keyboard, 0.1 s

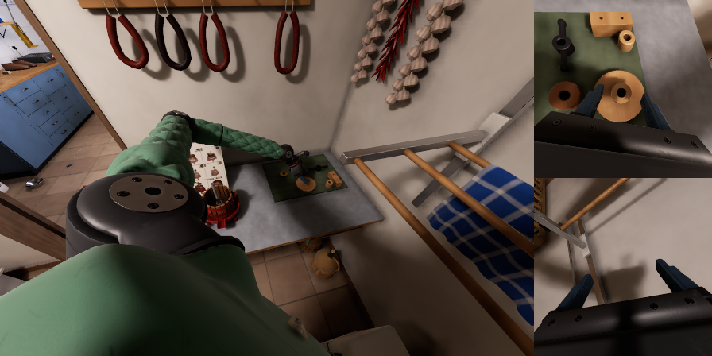R 617 -19 -313, 64 74 18, -1 -23 97, 110. L 220 736 719, 61 79 -7, -11 0 -99, 66. Base. Head 46 46. Camera 1619, 0 72 69, 100 0 0

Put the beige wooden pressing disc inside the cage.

L> d2 f7
